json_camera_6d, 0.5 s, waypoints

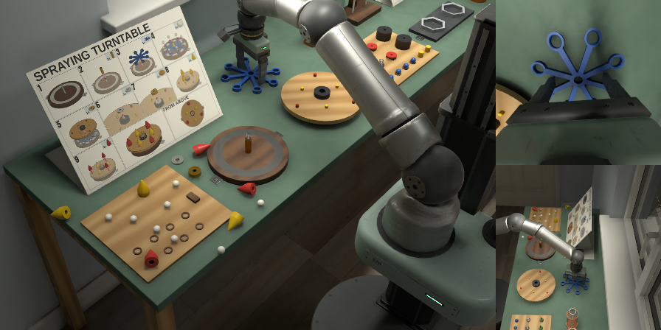R 9 -269 1665, -1 72 69, -58 -57 58, 92. Camera 978, 1 -72 -69
{"arm": {"position": [0.009, -0.269, 1.665], "rotation": [-0.812, 0.401, -0.425, -0.584, -0.567, 0.581], "gripper": 0.092}}

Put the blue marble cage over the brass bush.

{"arm": {"position": [0.009, -0.267, 1.668], "rotation": [-0.811, 0.402, -0.426, -0.585, -0.566, 0.581], "gripper": 0.068}}
